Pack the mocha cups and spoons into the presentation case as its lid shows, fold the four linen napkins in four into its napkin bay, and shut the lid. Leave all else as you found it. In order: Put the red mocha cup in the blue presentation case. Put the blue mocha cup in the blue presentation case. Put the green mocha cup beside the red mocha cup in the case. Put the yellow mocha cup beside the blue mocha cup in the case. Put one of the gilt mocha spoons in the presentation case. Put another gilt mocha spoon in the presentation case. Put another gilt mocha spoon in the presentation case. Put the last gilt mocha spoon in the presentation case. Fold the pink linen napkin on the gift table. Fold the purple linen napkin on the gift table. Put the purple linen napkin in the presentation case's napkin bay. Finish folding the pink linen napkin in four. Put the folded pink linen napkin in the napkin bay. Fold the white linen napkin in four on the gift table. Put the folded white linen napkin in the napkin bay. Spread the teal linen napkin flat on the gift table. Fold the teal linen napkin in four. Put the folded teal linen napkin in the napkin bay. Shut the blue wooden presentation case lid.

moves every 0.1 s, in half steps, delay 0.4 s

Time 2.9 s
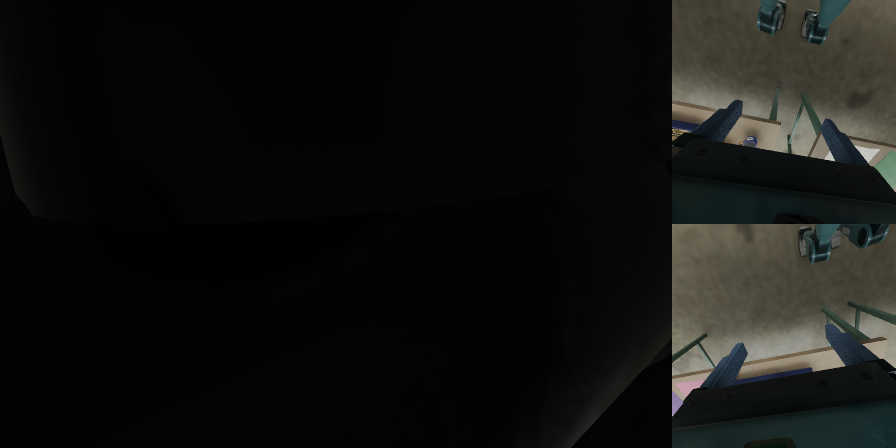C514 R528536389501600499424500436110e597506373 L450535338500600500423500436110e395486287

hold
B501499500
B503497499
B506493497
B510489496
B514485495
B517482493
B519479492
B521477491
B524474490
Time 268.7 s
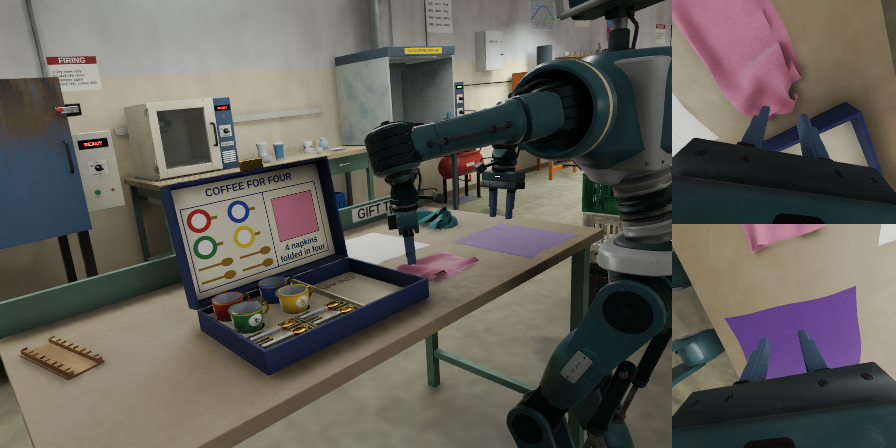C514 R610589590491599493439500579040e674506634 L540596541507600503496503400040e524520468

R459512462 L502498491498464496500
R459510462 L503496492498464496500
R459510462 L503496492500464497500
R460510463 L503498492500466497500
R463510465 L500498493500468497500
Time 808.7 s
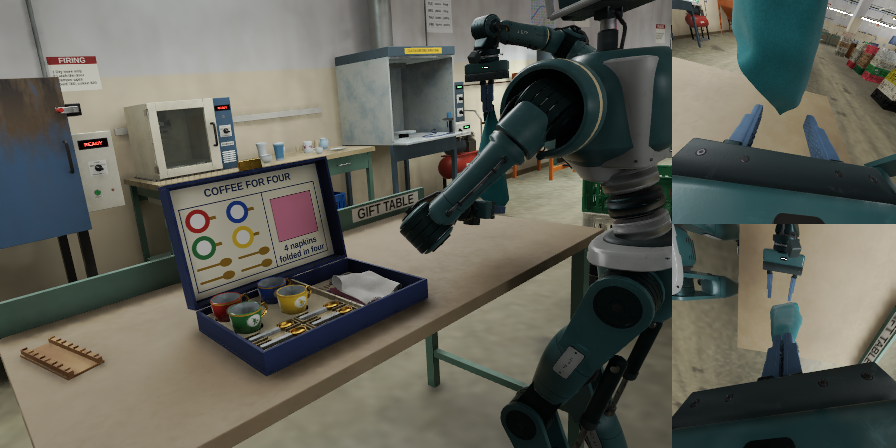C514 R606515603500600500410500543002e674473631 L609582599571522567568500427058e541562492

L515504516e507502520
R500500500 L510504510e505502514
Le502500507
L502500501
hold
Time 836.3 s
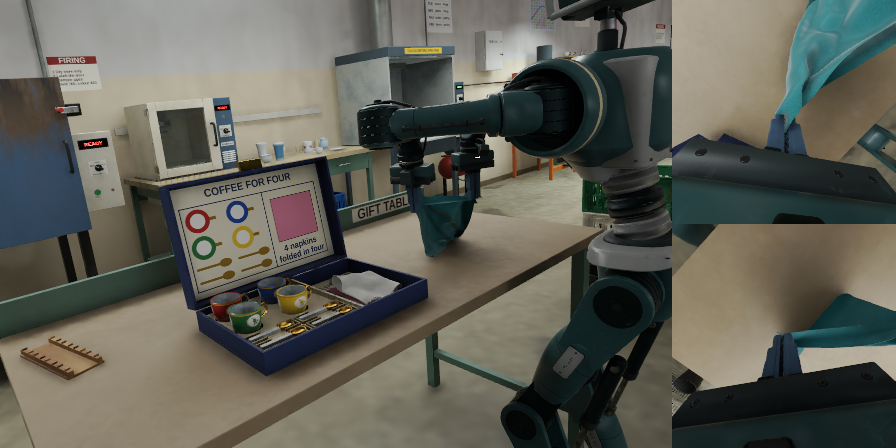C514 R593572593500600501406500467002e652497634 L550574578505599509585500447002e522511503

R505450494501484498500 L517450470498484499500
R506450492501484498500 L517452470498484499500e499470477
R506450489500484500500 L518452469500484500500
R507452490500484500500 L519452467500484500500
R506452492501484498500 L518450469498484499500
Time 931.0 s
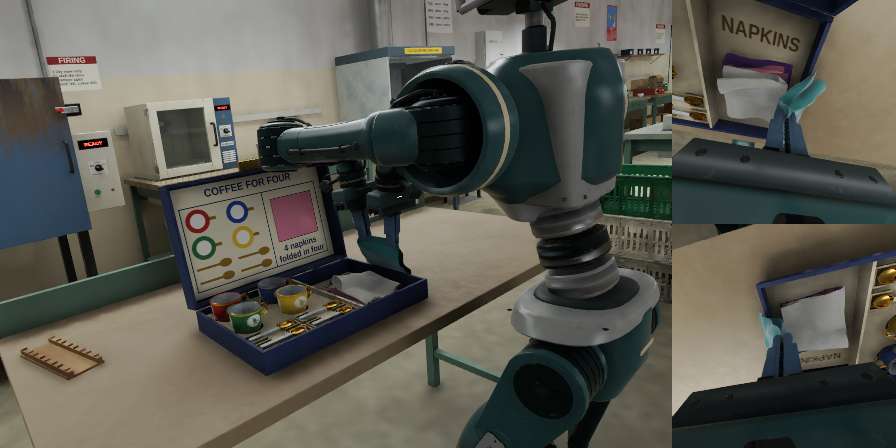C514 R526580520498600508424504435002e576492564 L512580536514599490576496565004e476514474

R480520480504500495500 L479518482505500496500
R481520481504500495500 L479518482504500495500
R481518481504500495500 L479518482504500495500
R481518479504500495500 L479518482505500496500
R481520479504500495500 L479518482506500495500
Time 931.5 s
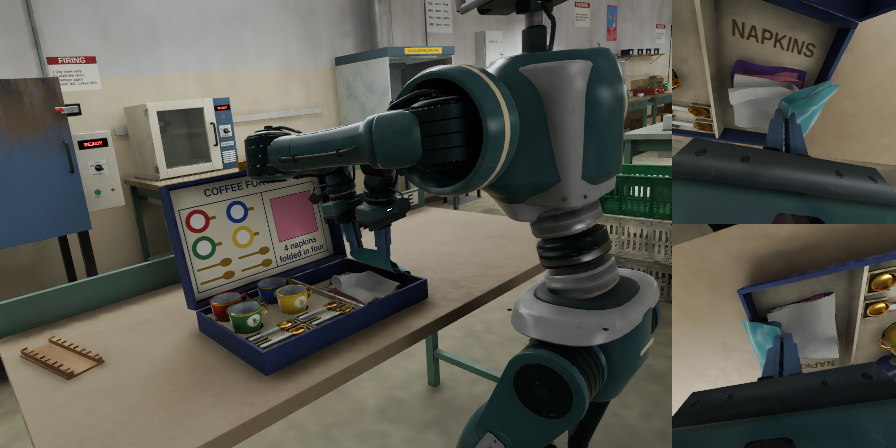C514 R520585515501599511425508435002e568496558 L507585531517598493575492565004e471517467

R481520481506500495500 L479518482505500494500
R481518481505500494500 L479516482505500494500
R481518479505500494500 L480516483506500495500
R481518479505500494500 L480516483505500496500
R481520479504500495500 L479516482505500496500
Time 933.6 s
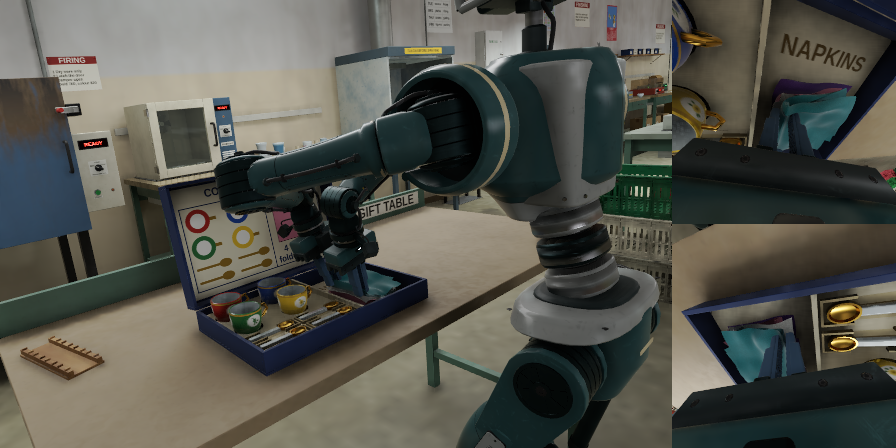C514 R507599502513597522426525437012e550516536 L492598518529596503573476563016e463525445

hold
R498500499499502502500 L497500498496500502500
R495500496496502505500 L494500495494500505500
R492502491493500510500 L490500493493500510500
R488502489490498513500 L490500490492500511500
R490494490492500511500 L490492490492500511500
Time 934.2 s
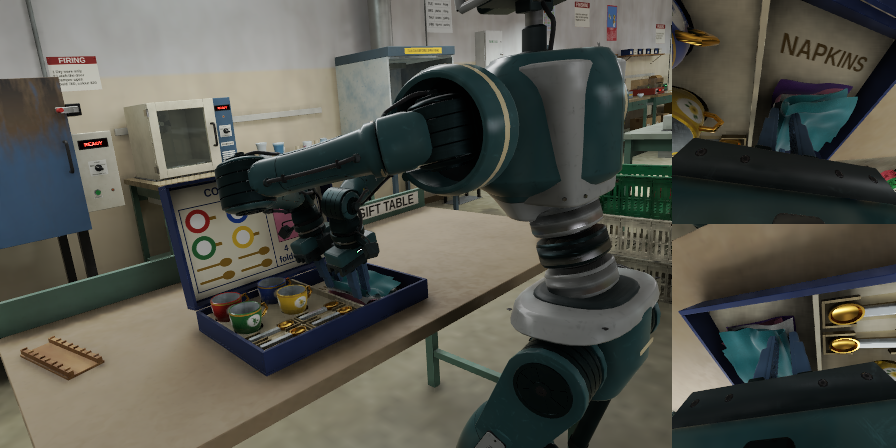C514 R507600502513597521427524436016e551516536 L493599518529596503574476563016e463525445

R492482494494500508500 L493482492492500507500
R495476496495500504500 L496476495495500504500
R498472496 L498472499
R500470497499500502500 L498470499499500502500
R502468501498500503500 L500470503498500503500
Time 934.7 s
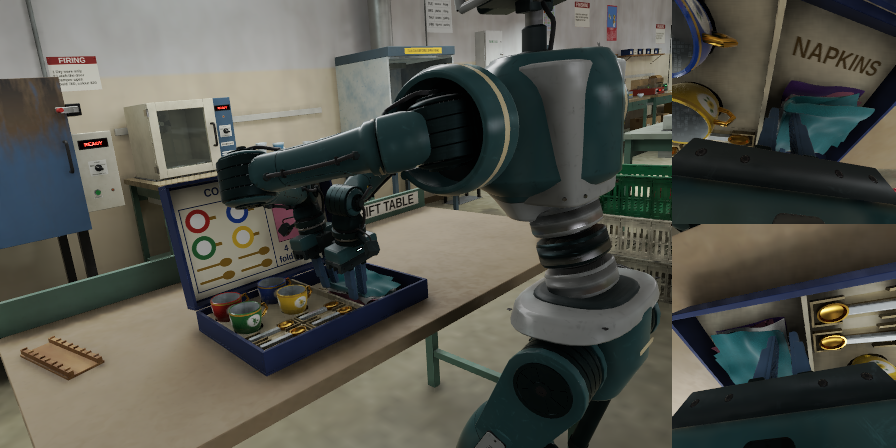C514 R504599500505599515425513435016e552516539 L490598516520598496575487565016e463523447

R509466504494500505500 L506468509498500509500
R518464509489500504500 L511468518499500512500
R525464513488500503500 L515470523499500514500
R530468517489500502500 L519472529500498513500
R533472519490500500500 L522474534502498511500
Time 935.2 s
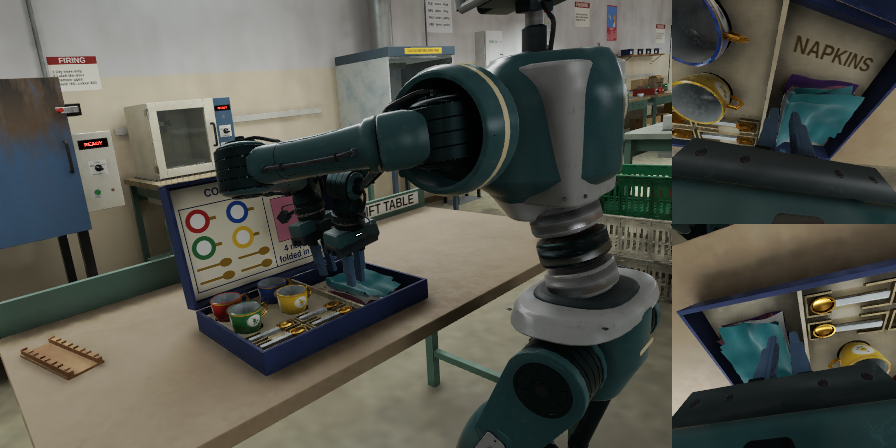C514 R504591499502599512425509435016e553511542 L490590516518598494575491565016e463520447

R535478521490500497500 L524476535504500511500
R530484517491500496500 L520482530504500508500
R519490511 L513490520502500504500
R508496506498500499500 L504496508502500501500
hold
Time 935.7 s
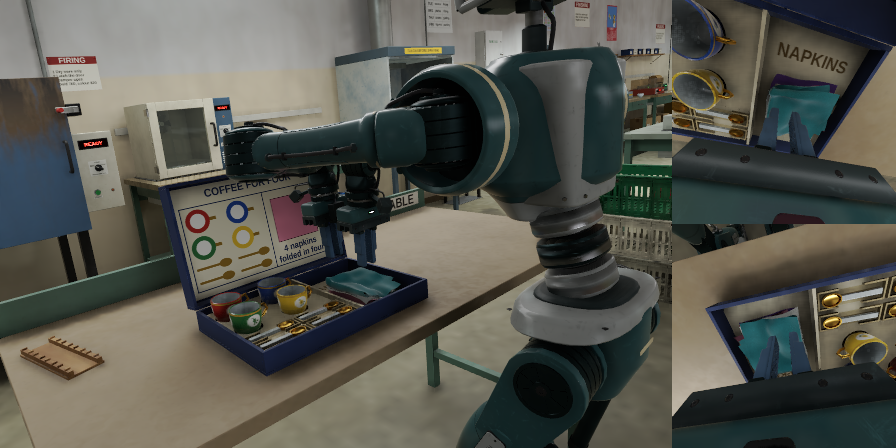C514 R512583504500600502425501434016e561507553 L495583523506600494575499566016e465515455

L500500500
R500500500
R500498500
R500490500e498490499 L500492500e499486502
R500476500e498474499 L500476500e502470501
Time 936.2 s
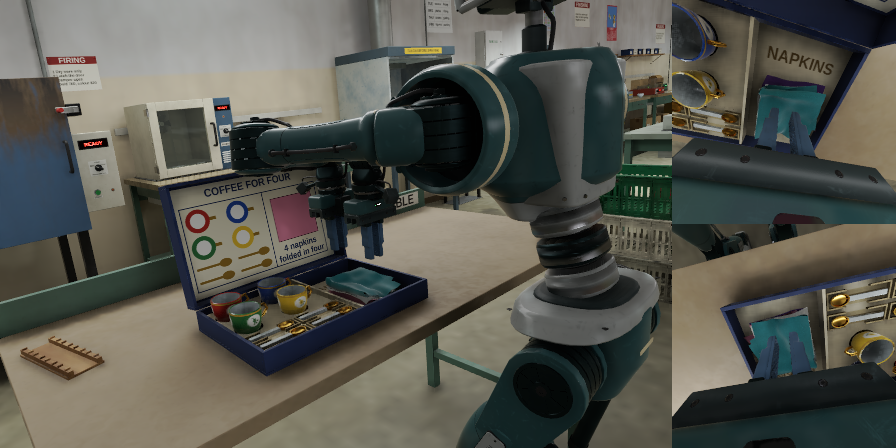C514 R515581506501600498425500434016e566506558 L497580526503600496576500566016e467513459

R500460500e500458500 L500458500e500456500
R500450500e500452500 L500448500e500450500
R500442500e500448500 L500442500e500448500
R500442500e502448501 L500444500e500448500
R500450500e500452500 L501450498e500450500
R500458500e498456499 L500458500e500456500
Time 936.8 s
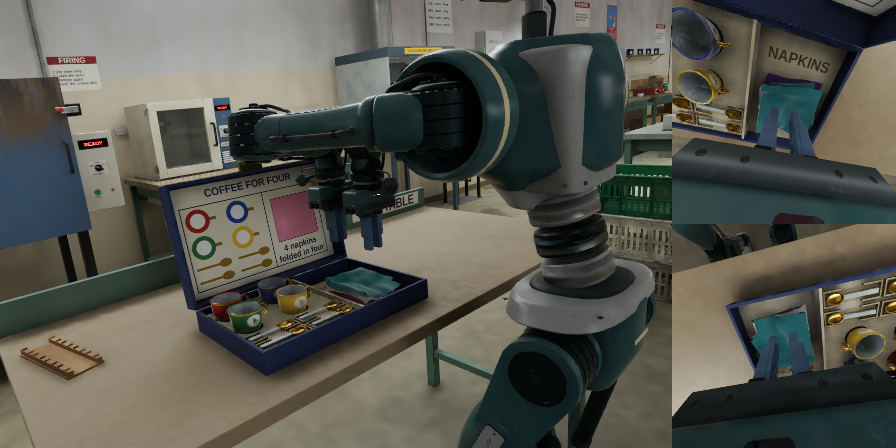C514 R515574506501600498425500434016e566501558 L497574526503600496576500565016e467508460

R500470500e498462499 L500470500e502462501
R500486500 L500486500
hold
hold
hold
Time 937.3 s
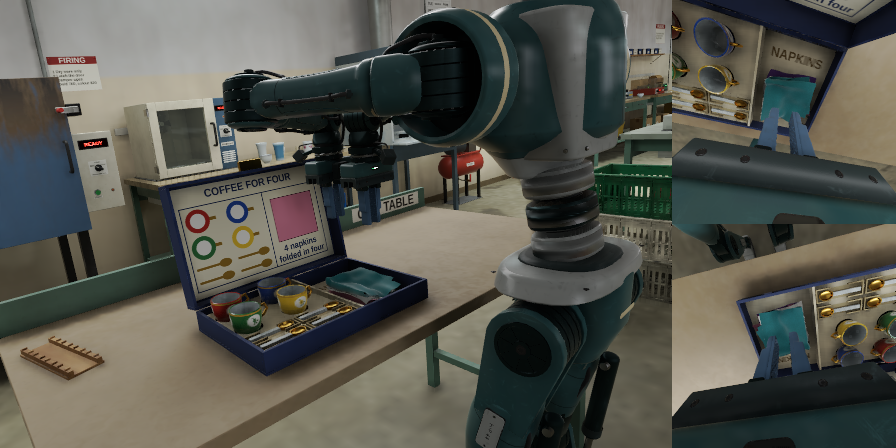C514 R515561506501600498425500434016e566488558 L497561526503600496576500566016e467494459

hold
R509498504500500500514 L496490499502500501524
R520496513 L490478497
R539496524502502501500 L482462494503500502500
R553494532 L476448492502502504500
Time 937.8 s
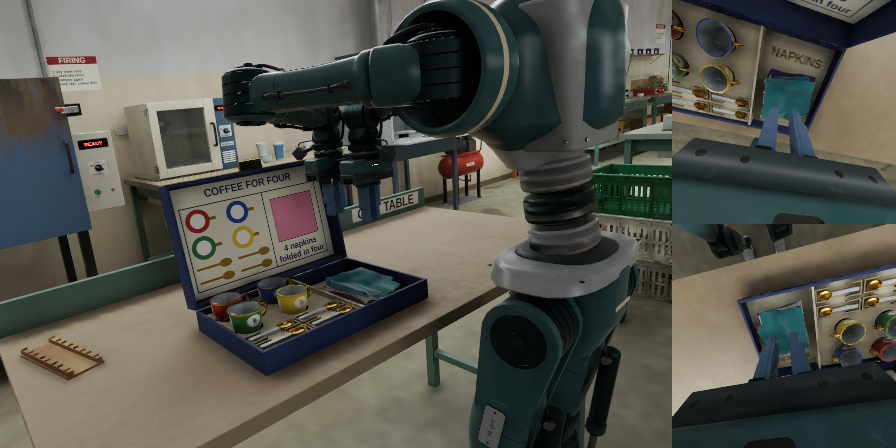C514 R515560506501600498425500434016e566485558 L497560526503600496576500565016e467492460

R561494538502500501500 L473438493502502504500
R564494542502500501530 L469436495505500504540
R564496545503502500500 L464440498505500504540
R563498546 L463442503505500504537
R563500549501502498500 L461444506503502502500
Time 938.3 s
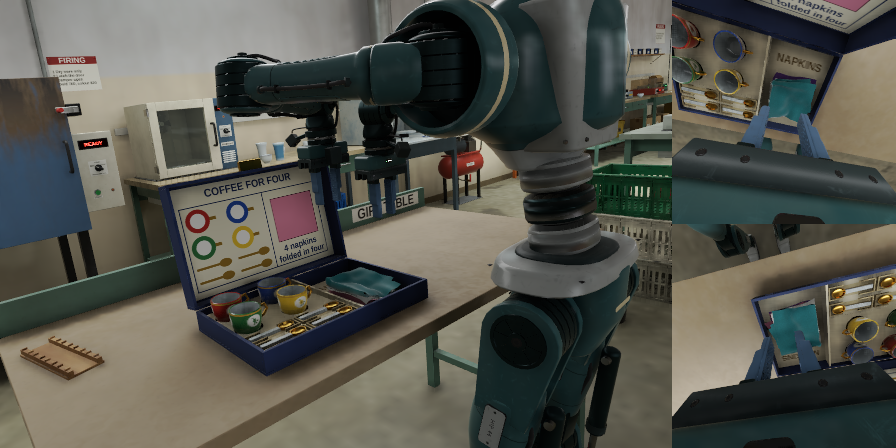C514 R524559511500600499424500435030e572483563 L493551525501600498576500565040e465488456

R562500551500502500500e575490530 L458446509505502504500
R560502550500502500500e577488527 L458448509504500505500
R562502548498502499500 L457446511504500505500
R560500550 L455448514
R558502550501502498500 L453456517503500502500
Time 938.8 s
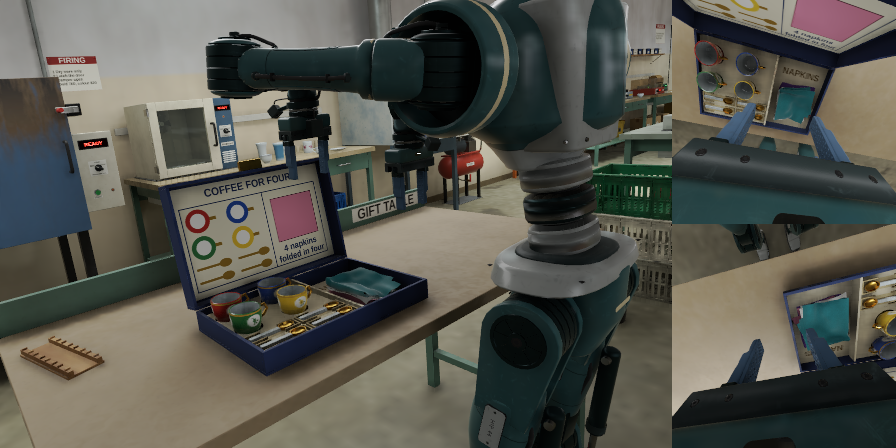C514 R541558523500600500423500436060e589481574 L483535526498600503577500564080e464481452

R556502549 L448468524505500504500
R554502548501502498500 L439478532505500504500
R553502549500502500500 L437486538503500502500
R552502551500502500500 L435490541502500504500
R549502548e580502492 L438492541504500505500
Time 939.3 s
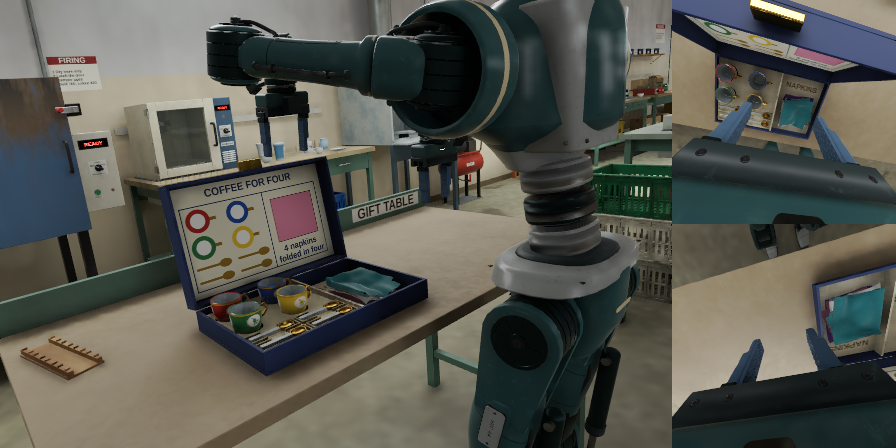C514 R557559536500600500422500437060e611480580 L471523530495600506577500564086e465476451

R545502543501502498500e566500489 L440492538
R535502531 L454494528503500502500
R525502521 L471498519
R512500511 L486498509
hold
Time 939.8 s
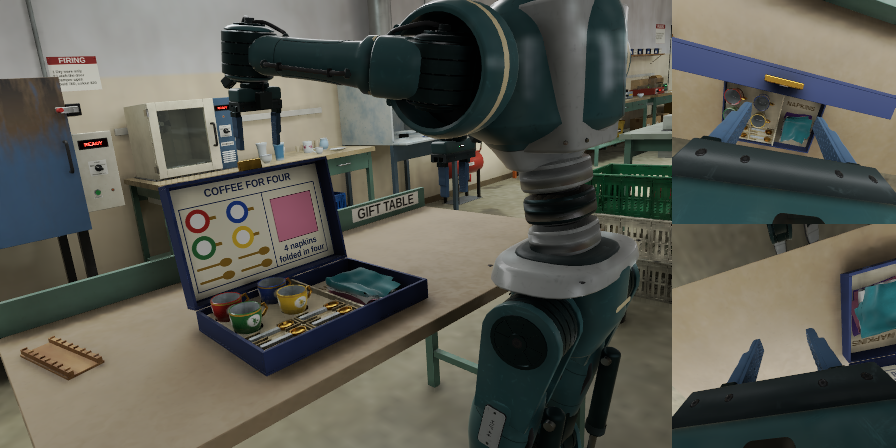C514 R570559549500600500421499438060e634482580 L454519540492599509577500564086e469475460

hold
hold
hold
L499504502500500500490
L499512502
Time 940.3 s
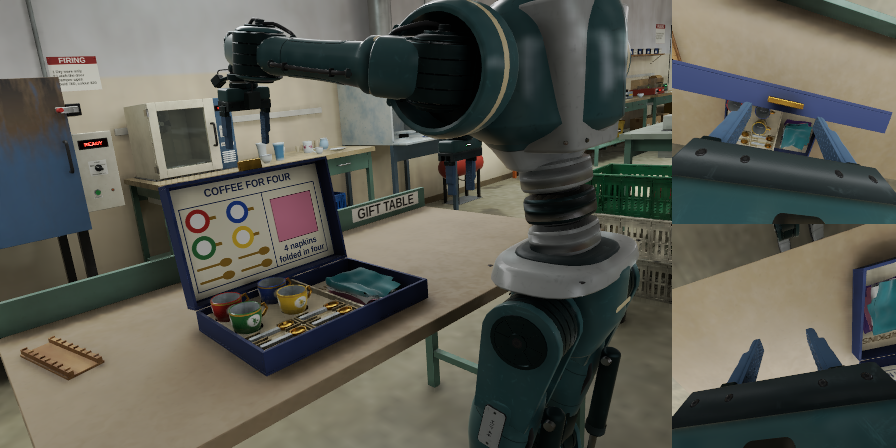C514 R574559553500600500421500439060e642482578 L449518543492599510577500564086e472475466

L498522503
L496528505
L496534505
L496534505
L496534505
L496532505
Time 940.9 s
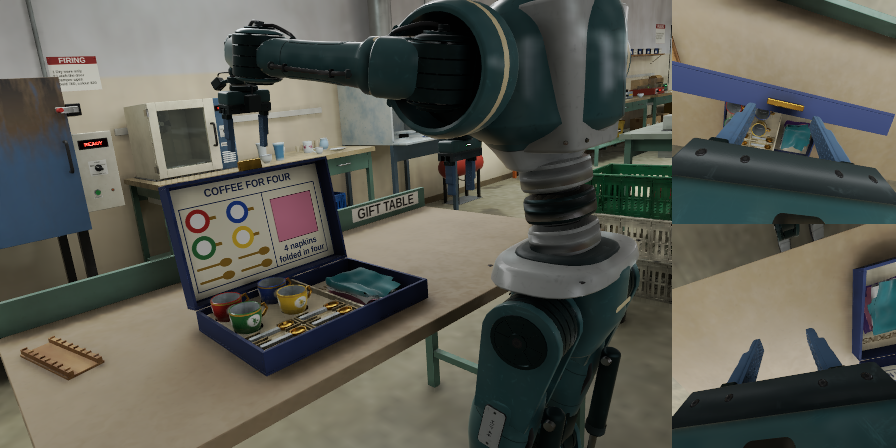C514 R574559553500600500421500439060e642482578 L448521544492599510577500564076e472476466

L496524505
L498514503
hold
hold
hold
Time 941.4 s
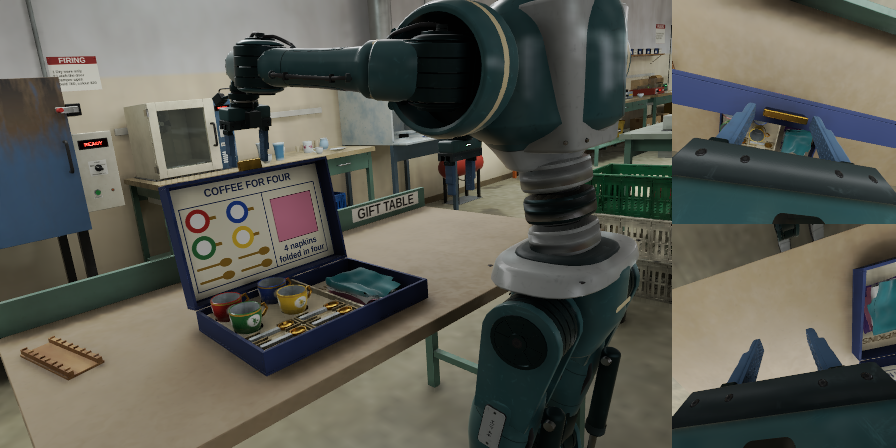C514 R574559553500600500421500439060e642482578 L447530545492599510577500564076e472480467

L502500501502502501492
hold
L502500501500500500500
L502500501
hold
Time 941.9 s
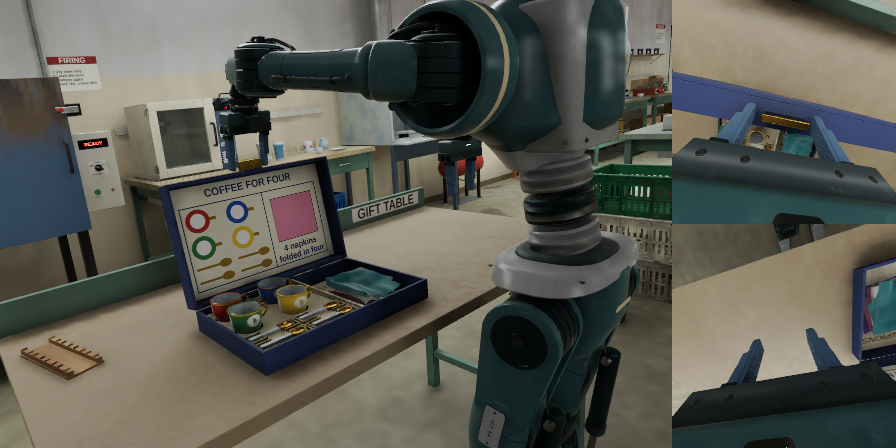C514 R574559553500600500421500439060e642482578 L447531545492599510577500564076e472481467

hold
hold
L500500500500500500493
hold
hold
L500500500500500500493
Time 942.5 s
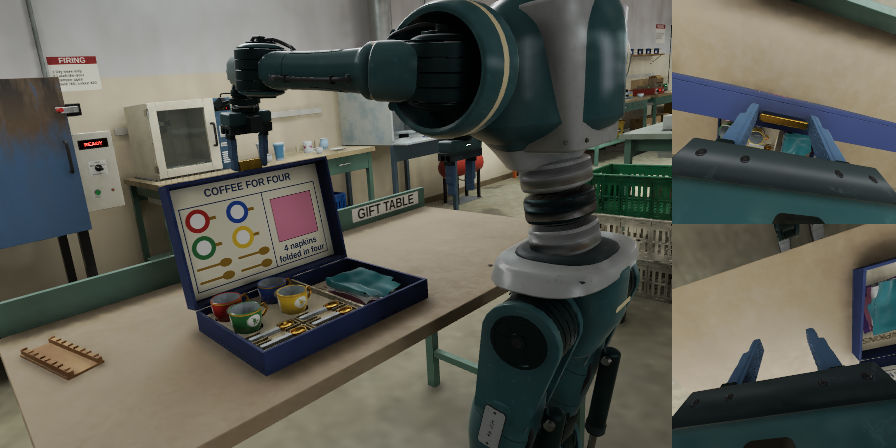C514 R574559553500600500421500439060e642482578 L448531546491599510577500564068e472481467

hold
hold
hold
L500500500500500500493
L500500500500500500504
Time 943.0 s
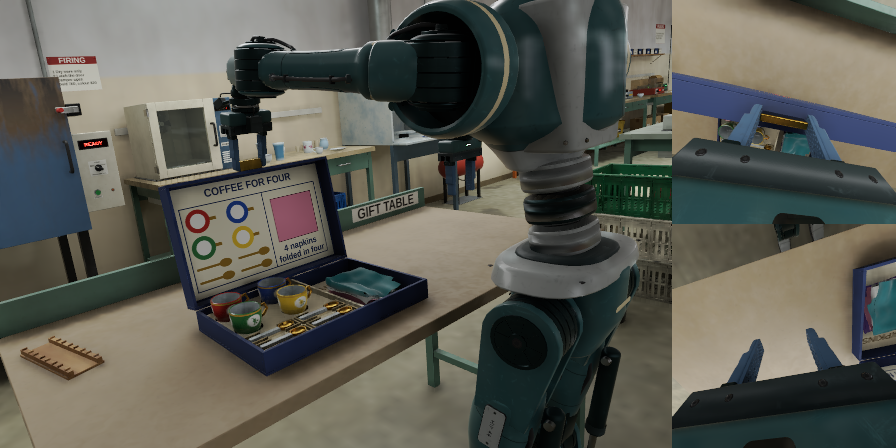C514 R574559553500600500421500439060e642482578 L448531546491599510577500564060e472481467

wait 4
L505498496
L510496490
L517494480
L523492472
L528492469
L529494467
L531494465e485488464
L529496467
L529498467
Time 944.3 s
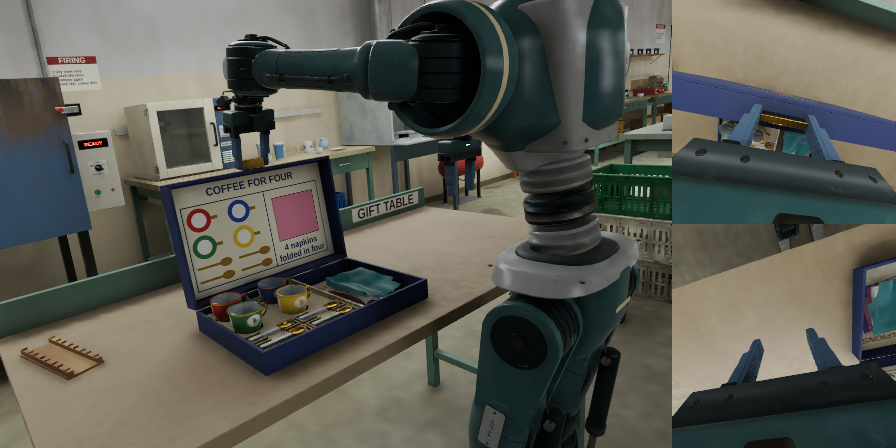C514 R574559553500600500421500439060e642482578 L450531542491599511577500564059e469481462

L529498467
L529500467
L529502467
L529504467
L529504467
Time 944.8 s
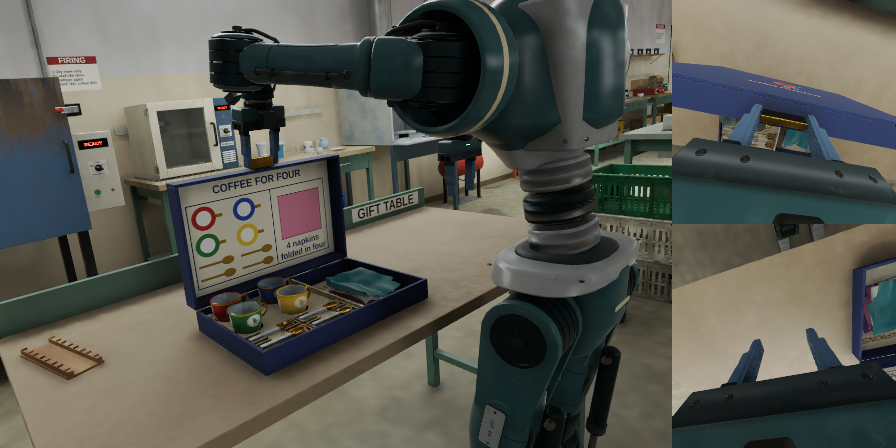C514 R574559553500600500421500439060e641482578 L457529534491599511577500564060e465479452

L528506469
L528508469
L528508469
L528510469
L528512469
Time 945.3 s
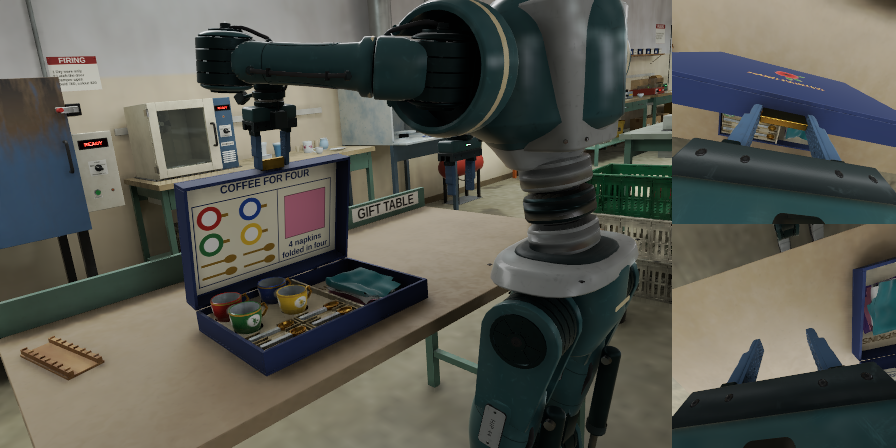C514 R574559553500600500421500439060e641482578 L464530525491599511577500564060e462479444

L528512469
L527514470
L527514470
L527516470
L525516473
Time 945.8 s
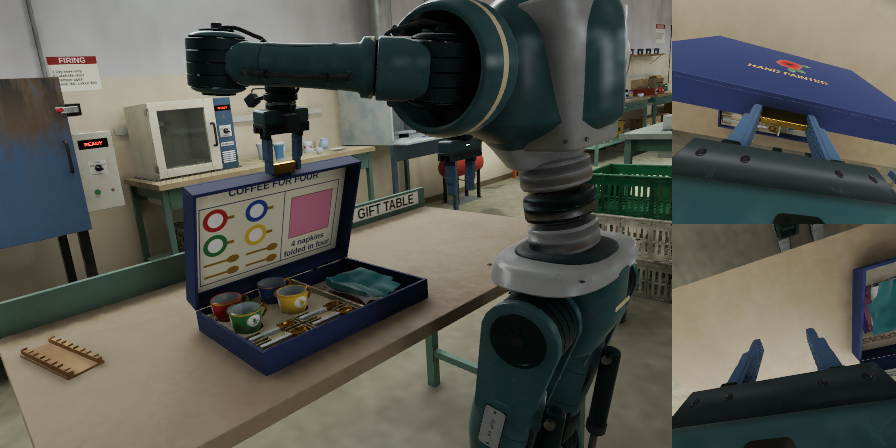C514 R574559553500600500421500439060e641482578 L471532517491599511577500564060e461480437

L517512480
L512508487
hold
hold
hold
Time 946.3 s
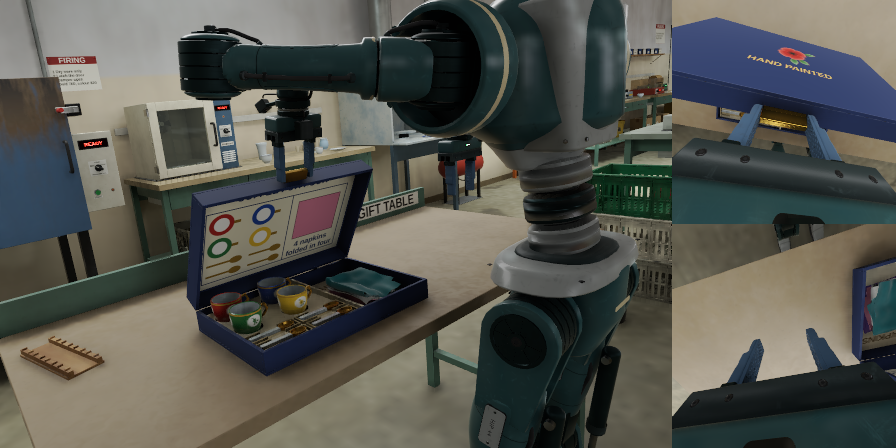C514 R574559553500600500421500439060e641482578 L478535509491599511577500564060e460481431

L505504496
L509506492e501494496
L513512485
L518516479
L521520475
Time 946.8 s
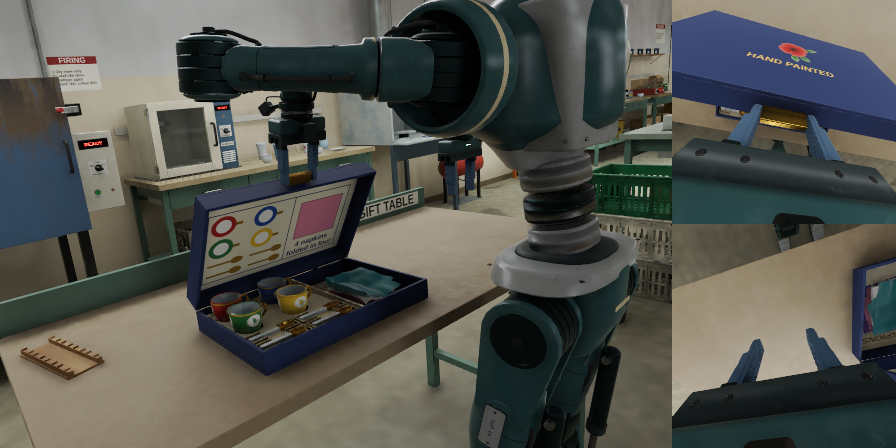C514 R574559553500600500421500439060e641482578 L479537507491599511577500564060e460482430

L522522474
L523524475
L522526477
L521526475
L521528475
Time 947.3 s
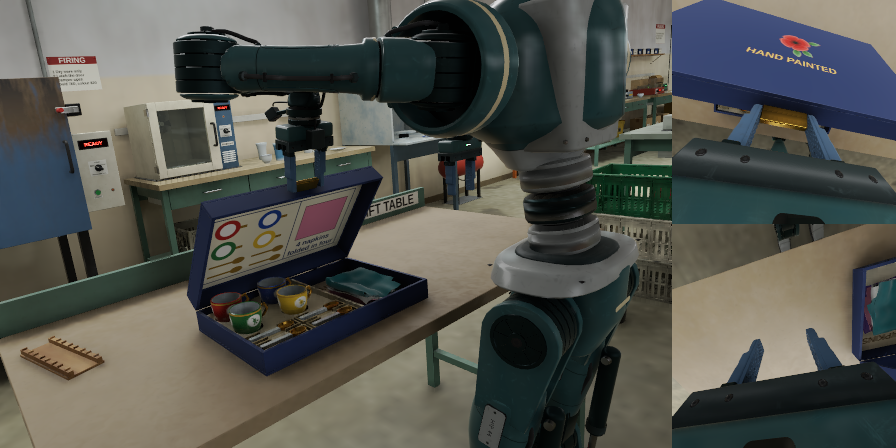C514 R574559553500600500421500439060e642482578 L484540502491599511577500564060e460482427

L519528477
L518530479
L518530479
L518532479
L517532480
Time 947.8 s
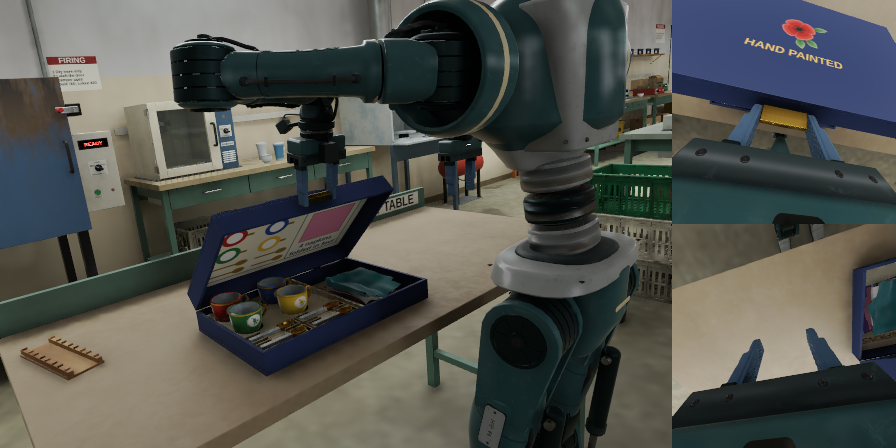C514 R574559553500600500421500439060e642482578 L489547495491599511577500563060e459485423

L517532480
L515532483
L515534483
L515536483
L513536485497500500500e499510504
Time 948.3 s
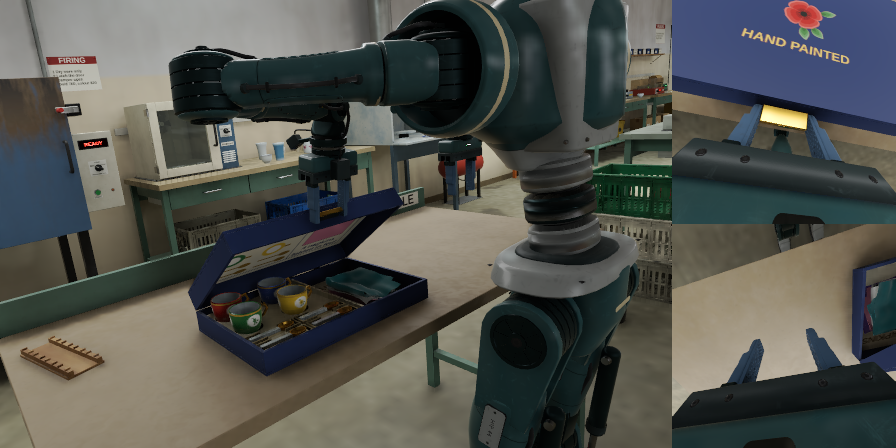C514 R574559553500600500421500439060e642482578 L494554489491599511577500563060e459489420

L512536484
L511536486
L511538486
L510538487
L508538489
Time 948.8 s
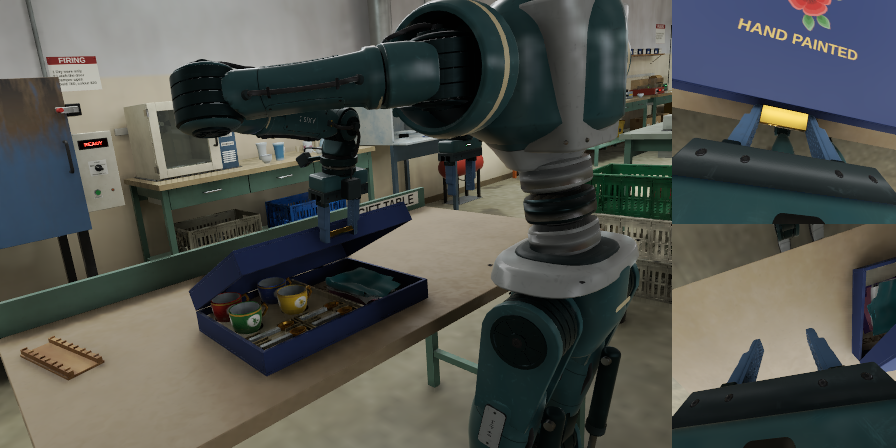C514 R574559553500600500421500439060e642482578 L498563485492599511577500563060e460493419

L508538489
L507538490
L506534492
L502526494
L501518496
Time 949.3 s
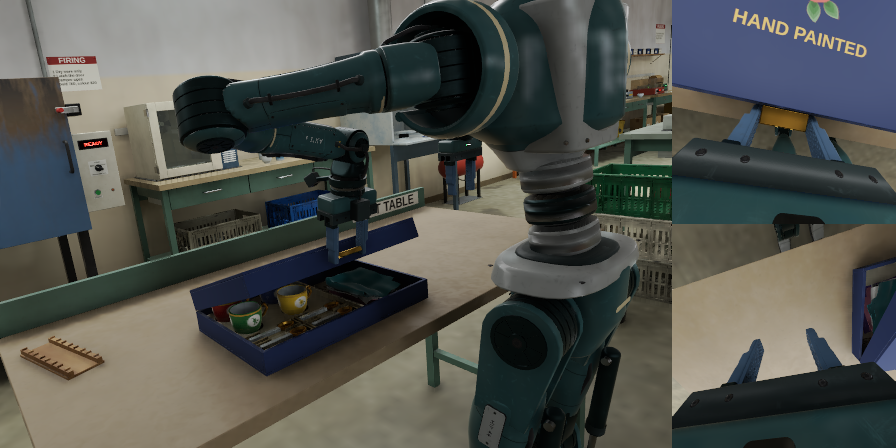C514 R574559553500600500421500439060e642482578 L502572481492599511577499563060e460497419

L498510499
hold
hold
L497506500
L498512499
